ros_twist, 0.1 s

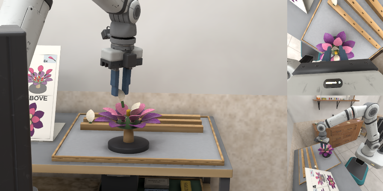R 486 -391 165, 8 3 -100, 34 -94 0, 25. Camera -757 -1 464, 91 -34 -23, -34 -94 1

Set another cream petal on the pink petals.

twist: {linear: {x: -0.005, y: 0.001, z: -0.020}, angular: {x: 0.00, y: 0.04, z: 0.05}}
gripper: {position: 0.021}
